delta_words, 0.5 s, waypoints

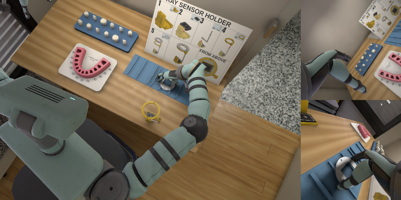R 90 943 394, 0 100 0, -95 0 31, 77, tips 13 -5 104, 18 85 105, 3 85 105. L -409 612 552, 0 100 0, -65 0 -76, 81, tips 13 10 103, 18 -89 104, 3 -90 105. Base. Camera 961, 0 95 31, 100 0 0

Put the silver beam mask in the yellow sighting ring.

R left 2 up 40 near 4 close 15t500512502i500494502m500495500 L right 0 B500500500
